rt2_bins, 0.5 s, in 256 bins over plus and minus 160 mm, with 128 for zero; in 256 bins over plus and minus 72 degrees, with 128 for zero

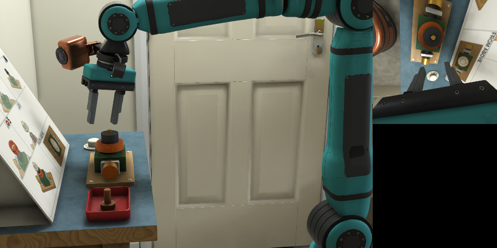R 634 195 982, 18 6 -98, 74 65 18, 47. Camera 245 1360 1344, 16 -94 -30, -99 -16 0

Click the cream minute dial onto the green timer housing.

0 140 106 119 119 118 161 145
